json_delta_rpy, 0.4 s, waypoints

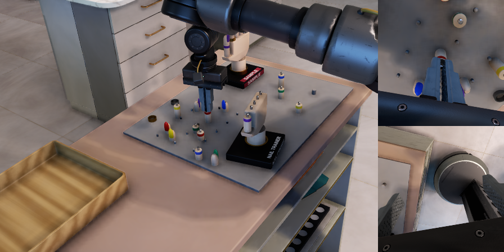R 400 -220 260, 0 0 -100, -68 -73 0, 110. L 581 317 60, 0 0 -100, 83 56 0, 5. Camera -331 851 708, 74 -38 -56, -51 -86 -8

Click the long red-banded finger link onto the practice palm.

{"right": {"position": {"x": -0.1, "y": -0.1, "z": 0.0}}, "left": {"position": {"x": -35.0, "y": 0.1, "z": 85.9}, "rotation": {"roll": 0.0, "pitch": -0.1, "yaw": 0.0}, "grip": 0.00}}
